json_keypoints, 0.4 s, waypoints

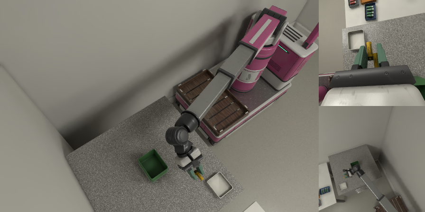R 927 464 119, 0 78 -62, 100 1 1, 26. Camera 1208 587 1145, -29 -40 -87, -81 58 1
{"arm": {"points": [927.3, 370.0, 193.4, 903.9, 463.6, 118.5, 950.3, 464.0, 118.7]}}

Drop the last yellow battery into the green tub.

{"arm": {"points": [1002.5, 278.3, 191.2, 991.3, 372.8, 117.4, 1011.5, 373.2, 117.6]}}
